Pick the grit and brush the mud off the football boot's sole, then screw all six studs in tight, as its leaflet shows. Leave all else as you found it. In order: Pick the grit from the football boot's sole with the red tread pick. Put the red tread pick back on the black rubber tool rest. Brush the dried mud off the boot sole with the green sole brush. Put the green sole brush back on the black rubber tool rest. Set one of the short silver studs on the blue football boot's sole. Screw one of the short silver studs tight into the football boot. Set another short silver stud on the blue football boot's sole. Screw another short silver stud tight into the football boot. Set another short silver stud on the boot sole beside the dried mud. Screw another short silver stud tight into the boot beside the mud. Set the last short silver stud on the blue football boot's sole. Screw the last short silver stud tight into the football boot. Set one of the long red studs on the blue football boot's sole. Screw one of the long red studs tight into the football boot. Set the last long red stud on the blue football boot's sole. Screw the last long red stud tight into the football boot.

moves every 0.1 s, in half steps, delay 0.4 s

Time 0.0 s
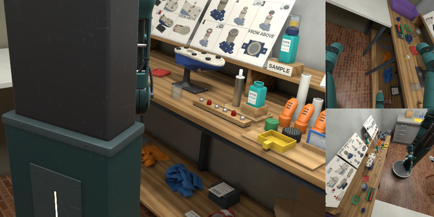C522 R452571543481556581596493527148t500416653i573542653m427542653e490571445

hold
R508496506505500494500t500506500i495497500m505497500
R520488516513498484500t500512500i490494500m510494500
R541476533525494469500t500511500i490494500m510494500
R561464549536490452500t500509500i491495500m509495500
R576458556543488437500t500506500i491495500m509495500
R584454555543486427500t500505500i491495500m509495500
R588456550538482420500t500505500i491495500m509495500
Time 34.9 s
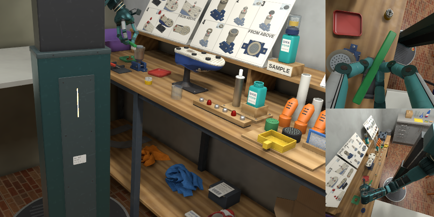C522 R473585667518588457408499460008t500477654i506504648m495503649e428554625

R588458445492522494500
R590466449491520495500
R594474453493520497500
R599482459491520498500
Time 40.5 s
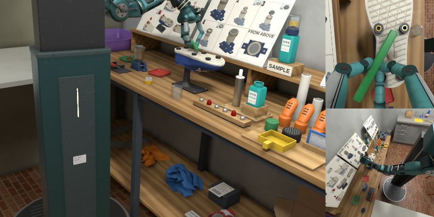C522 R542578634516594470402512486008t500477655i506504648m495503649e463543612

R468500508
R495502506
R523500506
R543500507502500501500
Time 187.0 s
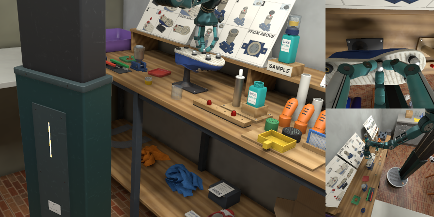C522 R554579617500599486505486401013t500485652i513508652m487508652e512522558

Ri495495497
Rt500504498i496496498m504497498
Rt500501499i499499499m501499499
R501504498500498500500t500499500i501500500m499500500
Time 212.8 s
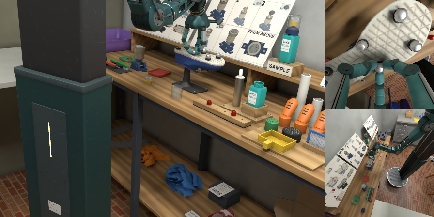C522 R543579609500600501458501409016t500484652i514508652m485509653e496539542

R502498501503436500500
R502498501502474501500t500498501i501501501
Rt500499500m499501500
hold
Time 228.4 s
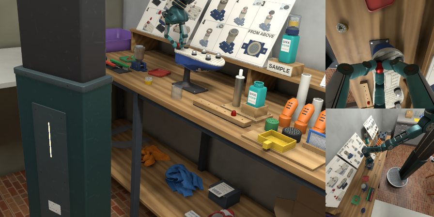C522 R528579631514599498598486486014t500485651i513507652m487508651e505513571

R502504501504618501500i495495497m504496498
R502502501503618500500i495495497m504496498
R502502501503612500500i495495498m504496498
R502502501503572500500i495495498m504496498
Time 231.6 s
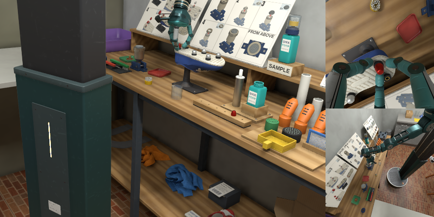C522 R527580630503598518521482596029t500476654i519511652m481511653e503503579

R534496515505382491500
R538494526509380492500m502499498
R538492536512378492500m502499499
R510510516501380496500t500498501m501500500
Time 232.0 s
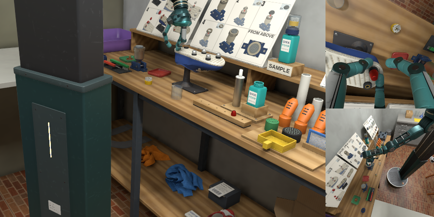C522 R523580628487599510443484581029t500477653i519511652m479512653e499508578

R497502507503380497500t500498501
R487496500504380498500
R490496497504382498500t500498501
R497498500504390498500
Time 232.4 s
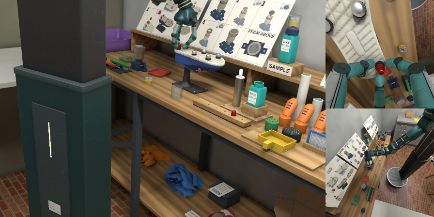C522 R530580631486599499401486500026t500480651i519511652m481511652e495520570

R505502504503430500500
R507504503m499500500
hold
hold
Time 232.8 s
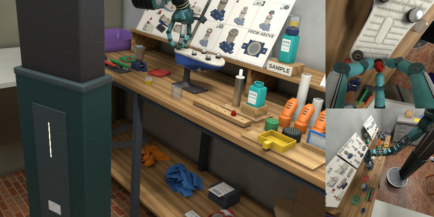C522 R527579630491599491427487433027t500478653i519511652m481511652e494525565

R497498497500500500500
hold
R503500500t500506500i495497500m505497500
Ri491495500m509495500
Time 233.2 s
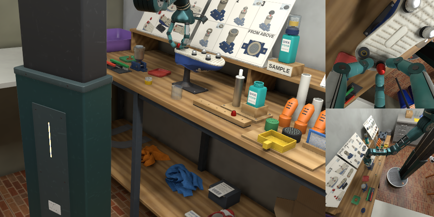C522 R528579631493599490443488419028t500478653i519511652m481511652e495526563

Rt500506500i496497500m504498500
Rt500506500i495497500m505497500
Rt500502499i496498498m504498498
Rt500505497i491495495m508495495
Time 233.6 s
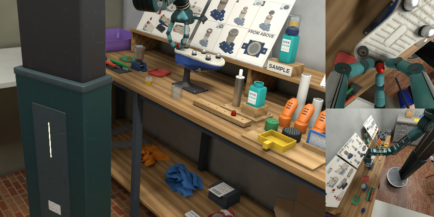C522 R528579631493599490443488419023t500481653i517510653m483510653e495526563

Rt500509495i487492492m513493492
Rt500510495i486492492m513492492
R500498500500526500500
R500498500500570500500
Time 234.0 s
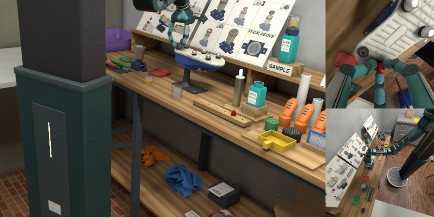C522 R528579631493599490443488419014t500485652i513508653m486508653e495526562

R501500498499604502500
R498500499499616502500
R498498499500618500500
R498498499500618500500
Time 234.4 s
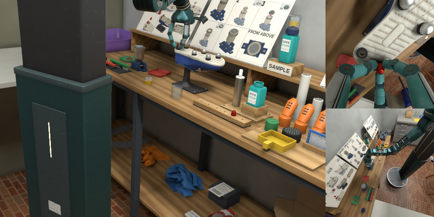C522 R528579631491599491433487427013t500486652i513507652m487508652e495526563

R498498499499618502500
R497498500500618503500
R497500500500616503500
R497498500502616504500
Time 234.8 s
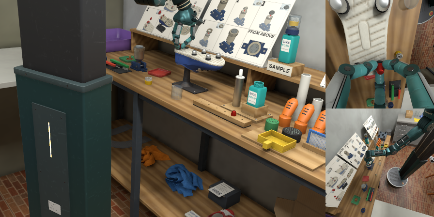C522 R528579630486599501401486500013t500486652i513507652m487508652e494522568

R497498500502618504500
R496500502505618504500
R496500502503618503500
R497498503503618503500
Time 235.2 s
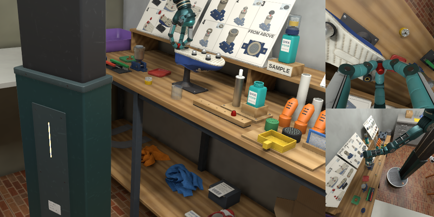C522 R528580630491599512434485574013t500486652i513508652m487507652e497512575

R497498503503618503500
R498498506502618501500
R498498506500620503500
R501498506501618506500
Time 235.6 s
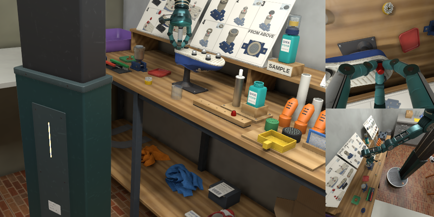C522 R528580630503598518511482598013t500486652i513507652m487507652e502504579

R501498506501618506500
R502498504501618506500
R502498504503618505500
R505498504505618504500
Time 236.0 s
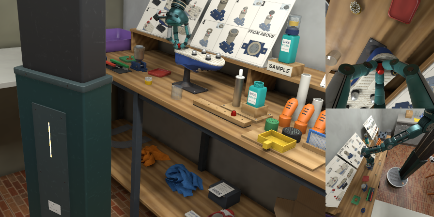C522 R528580630515598509581482556013t500486652i513507652m487508652e504504578

R503498503503618503500
R503498503504618501500
R503498503503618500500
R504498501503620500500
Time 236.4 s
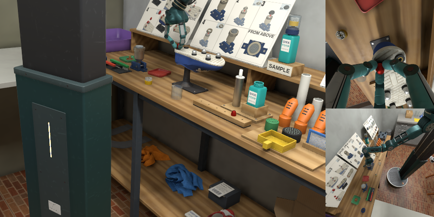C522 R528580631514599494593485466013t500486652i513507652m487508652e504514570

R503498500503618500500
R503498500503616500500
R502498501503592500500
R500498500501548498500
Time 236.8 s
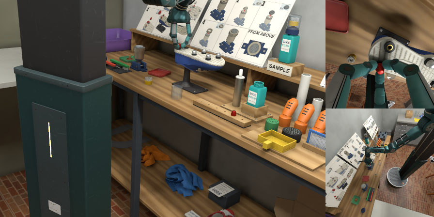C522 R528580631506599487545486412013t500486652i513507652m487508652e501521565

hold
hold
hold
hold
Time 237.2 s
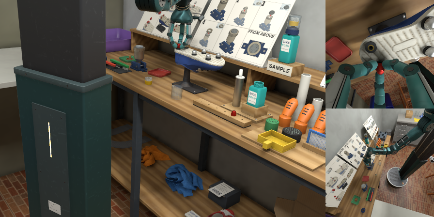C522 R528580631496599488476488404013t500486652i513507652m487508652e497526562

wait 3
Rt500504498i493496496m506496497
R499496502500498500500t500499500i499500500m501500500
Ri501500500m499500500
R500498500500490500500t500499500i501501500m499501500
R498500499500452500500t500498500i501501499m498501499
R498502499500412500500t500497500i502501499m498501499
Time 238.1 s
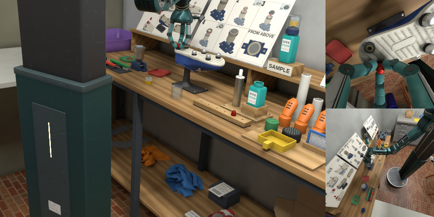C522 R528580631497599488474487404013t500486652i513508652m487508652e496526562

R498502499500390500500t500495500i504502500m496502500
R498500499499386502500
R500500500497384500500t500497500
R499500502498382499500
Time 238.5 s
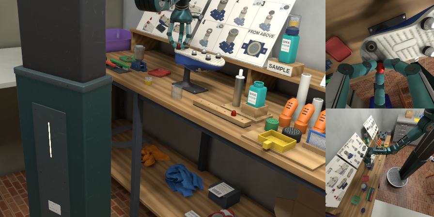C522 R528579631499599487488487401017t500484652i515509653m485509652e497526562

R497500500500382500500
R498500499498382499500
R500498497500384497500
R500498497501382496500
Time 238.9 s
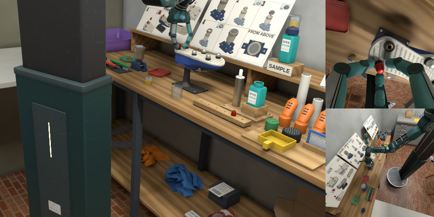C522 R528579631509599489563486424026t500479652i519511653m482511652e502521566

R500500497501382496500
R500500497501384496500
R500498500501384498500
R500498500501382498500
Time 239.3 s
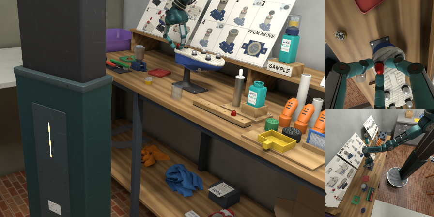C522 R528579631516599500599484497027t500478652i519511653m481511652e505511573

R501498498498382499500
R501502498498384499500
R502500501497384500500
R502500501496382499500
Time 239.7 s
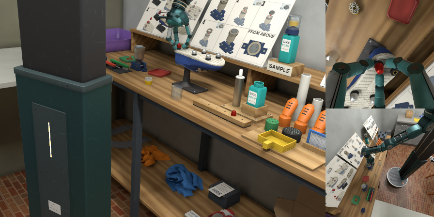C522 R528580631512598514567482571027t500478652i519511653m481511652e505504578

R502500501495382496500
R499500502497382495500
R499500502498384496500
R499500502498384496500
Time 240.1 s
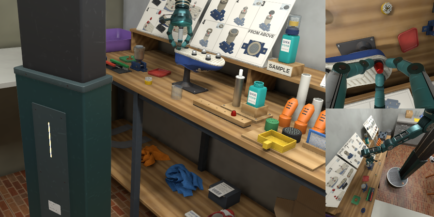C522 R528579631496598517481482596027t500478652i519511653m481511652e501505579

R500500500500382497500
R500500500500382497500
R500500500500382497500
R499500502501384498500
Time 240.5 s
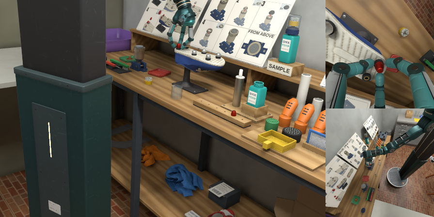C522 R528579631488599509420485558027t500478652i519511653m481511652e497513575

R500500500501384498500
R500500500501392498500
R502500501501430498500
R502500501502472501500
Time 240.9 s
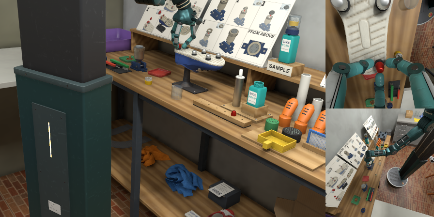C522 R528579631487599497403487478027t500478652i519511653m481511652e494522568

R501500498
hold
Rt500502500i497498499m502499500
Rt500507500i495497499m504498500
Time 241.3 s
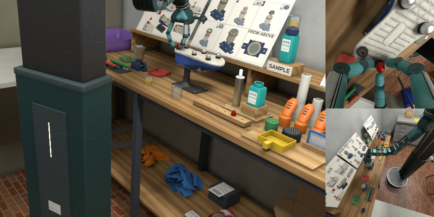C522 R528579631493599490441488420027t500478652i519511653m481511652e495526563

Rt500509500
Rt500504500i496498500m504498500
Ri501500500m504498500
Rt500499500m504498500
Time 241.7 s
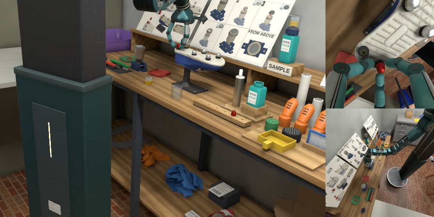C522 R528579631492599490443488419026t500479652i519511653m482511652e495526563

Rt500503499i496498498m503498498
Rt500508497i491495496m507496496
R500500500500508500500i489494495m508495494
R501500498500548500500t500507497
